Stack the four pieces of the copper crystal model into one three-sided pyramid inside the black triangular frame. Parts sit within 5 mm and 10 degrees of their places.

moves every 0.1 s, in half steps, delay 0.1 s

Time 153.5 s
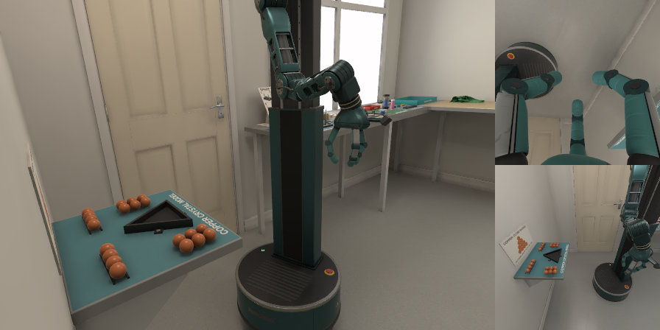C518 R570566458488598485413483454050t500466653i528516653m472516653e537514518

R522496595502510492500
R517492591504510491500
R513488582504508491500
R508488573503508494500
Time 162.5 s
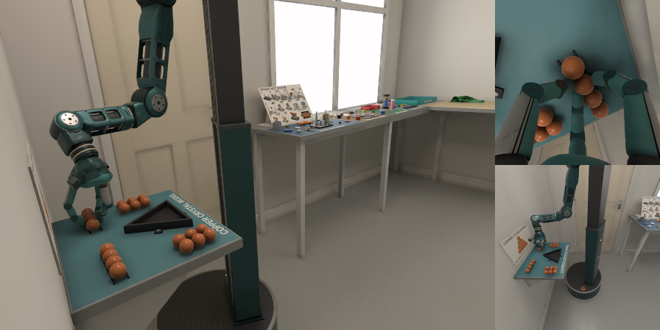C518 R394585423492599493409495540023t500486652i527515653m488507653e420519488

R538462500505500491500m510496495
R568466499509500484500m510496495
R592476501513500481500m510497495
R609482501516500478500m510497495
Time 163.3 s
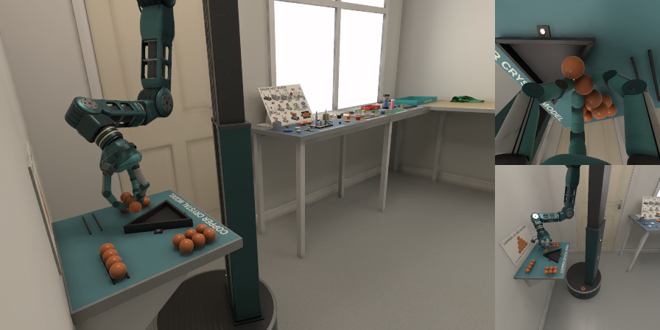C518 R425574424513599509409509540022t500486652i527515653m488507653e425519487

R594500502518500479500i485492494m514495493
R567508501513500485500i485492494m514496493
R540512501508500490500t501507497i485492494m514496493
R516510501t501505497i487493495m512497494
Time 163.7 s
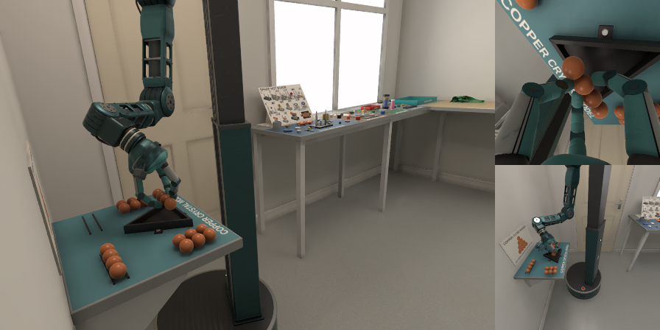C518 R444574424526594521410516541022t500487652i527515652m488507653e427519484

Rt501503498i489494496m510498495
Ri489494496m510498495
R500500500i488494496m510498496
R500502500i487493495m510498496
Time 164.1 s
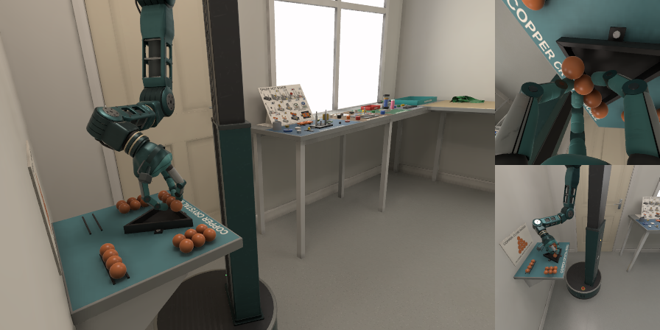C518 R447575425529593522411518542023t500486651i527515653m488507652e427519484

R500506500i487493495m510498496
R499512502500498500500t501504499i487493495m510498496
R499518502i487493495m510498496
R499522502502498501500i487493495m510498496
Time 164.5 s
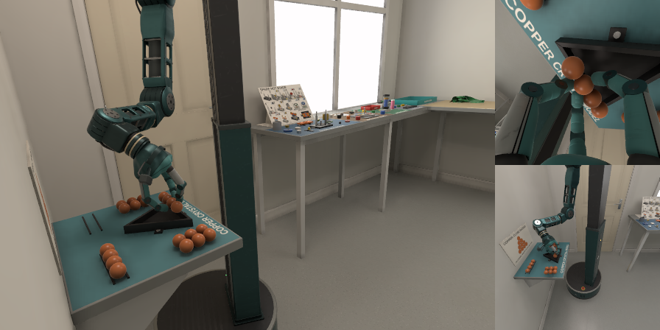C518 R447577425529593522411518541023t500486652i527515652m488507653e427519484

R499522502i487493495m510499496
R500520500t501504498i487493495m510499495
R500514500i487493495m510499496
R500510500t500503499i490495497m508499497
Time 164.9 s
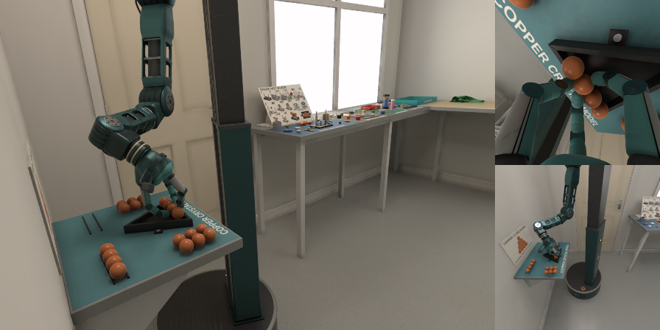C518 R447581425528593523410517541023t500486652i527515652m488507653e427518483

R500506500t500501500i496498499m503500499
Rt500499500i501500500m499500500
R502502501t500498500m499501500
Rt500498500i501501500m498501500
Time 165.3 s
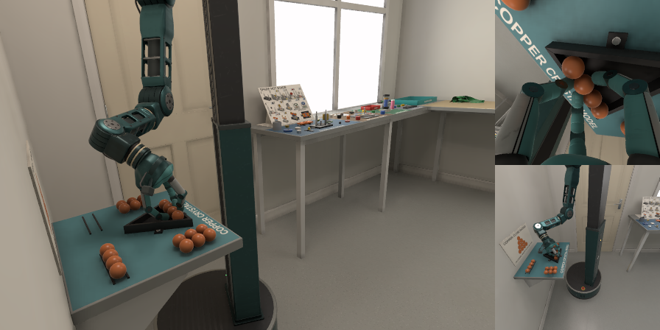C518 R446582425528593523410517541024t500486652i528516653m488507653e427518482

Rt500498500m497502501
Rm497502501
Rt500498500i500500499
Rt500497500i502501499m495503501
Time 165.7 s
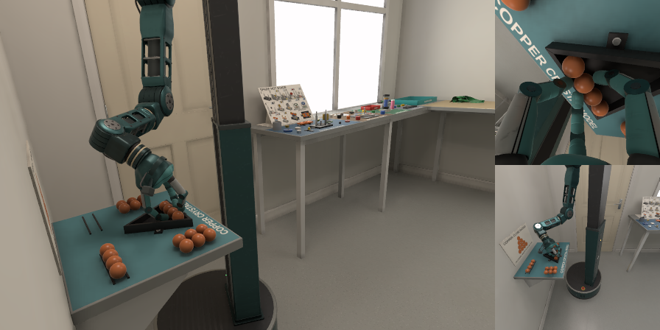C518 R447583425528593523410517541027t500483652i529517653m487507652e427518482

R499498502t500489500i507504499m485509500
R498494499t500485500i510506500m479512500
R497490497i507504500m484509500
R497488497i503502500m494503500
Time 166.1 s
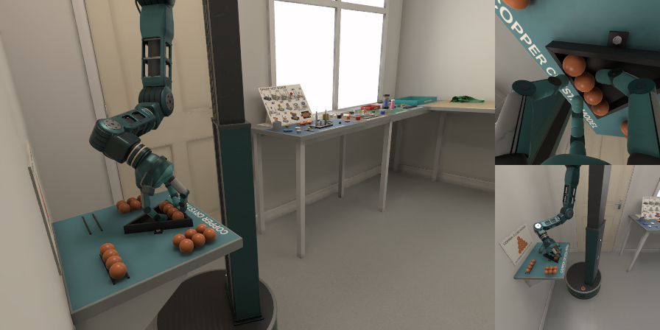C518 R446582425528593523410517541046t500474652i534520652m476514652e427518482

Ri499499500m501500500
R498498499i497498500
Ri496498500m502499500
Ri496497500
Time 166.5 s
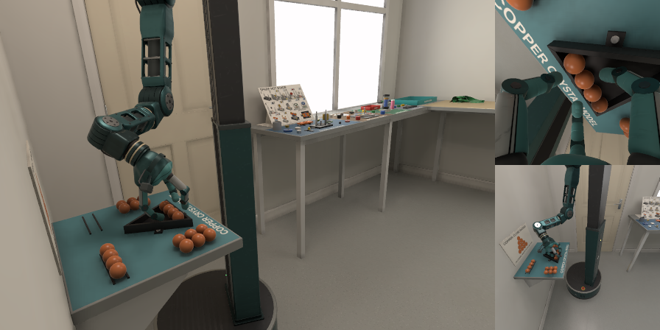C518 R446581425528593523410517541057t500467652i537521652m470517652e427518482

R500496500i496497500
R497486497i495497500
R496474494497498501500t500502500i498499500m502499500
R497466489495494503500t500504500i495497500m504498500
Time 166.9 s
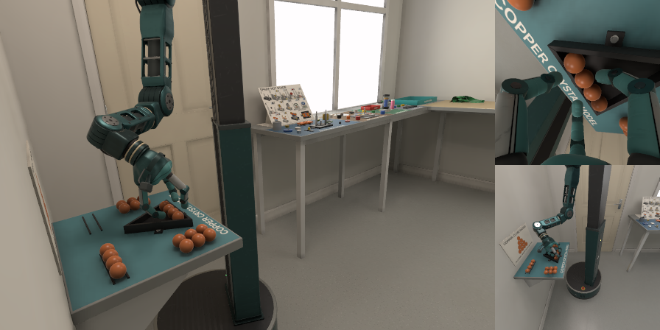C518 R446580424528593523410517541052t500467652i532518652m471517652e427518482

R505464485490486505500t500504500
R520472477480470510500t500504500m504498500
R535484472468456513500t500503500i496498500m503498500
R544496468463446515500i496498500
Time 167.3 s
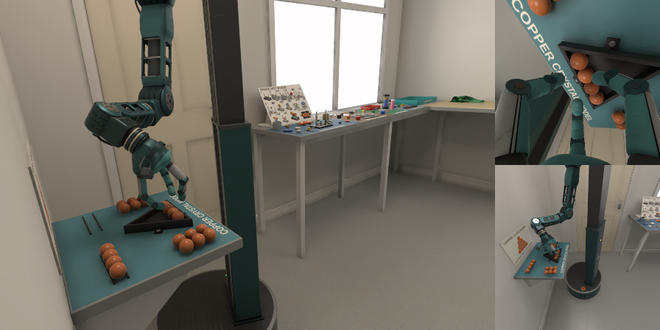C518 R447573421522596518406516529043t500471652i527516652m475515652e428518481

R549500468459442516500i496498500
R549504468459440516500t500503499i497498499m504498499
R547506467459440516500t500500501i499499500m501500500
R545510467460440514500t500502500i497498499m503498499
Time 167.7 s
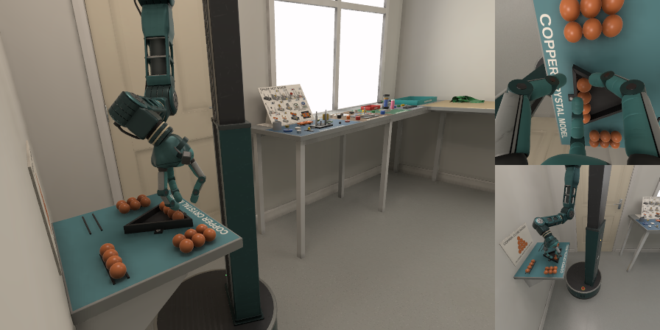C518 R456573414508600496401507487037t500474652i523514652m477513652e432518480

R542512468463440511500t500499501i500500501m499501501
R534514473468448508500
R526512479475460506500t500499500
R514508490486478504500
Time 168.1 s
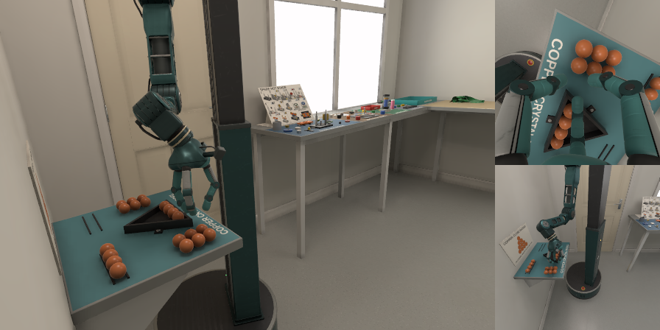C518 R464575407506596473415490449035t500474653i523513652m478513652e436517478

R504502495
hold
hold
R500508500
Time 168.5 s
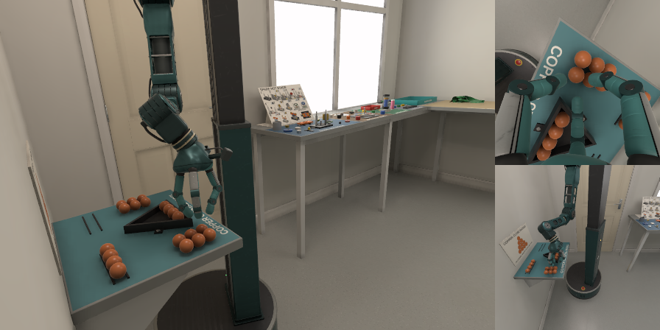C518 R466576405507594468420486441036t500474652i523513653m477513653e436517478

R499518497
R499526496
R498528493503500499500
R500528494
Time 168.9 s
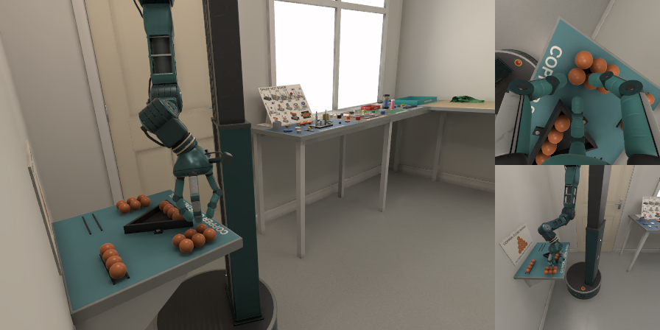C518 R466579404507594468420486441036t500474652i523513653m477513653e436517477

R500526494
R501522496
R501514496t500503500i497498500m503498500
R501508498t500505500i495497500m505497500
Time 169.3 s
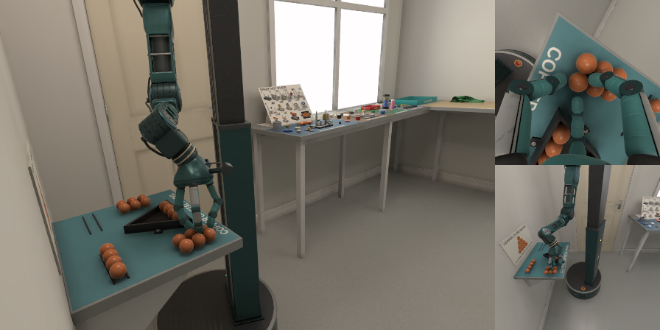C518 R466585403507595469420487441036t500474652i523513653m477513653e437516475

R501504498
R500502500t500505500i500500499m505497500
Rt500499500m505497500
Rt500499500m505497500
